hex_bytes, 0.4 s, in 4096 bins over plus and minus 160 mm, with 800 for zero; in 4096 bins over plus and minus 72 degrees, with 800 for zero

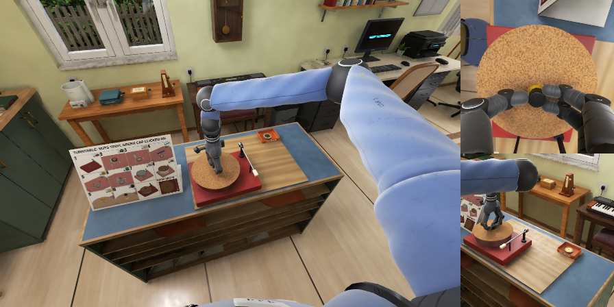R -74 696 583, 0 100 0, -34 0 94, 21, tips 0 -25 158, 15 17 160, -15 19 160. Base. Head -7 46. Camera 1681, 0 72 69, 100 0 0

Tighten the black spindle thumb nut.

8028037F68037F33EEBFB800791801800890802800883801800800800800800
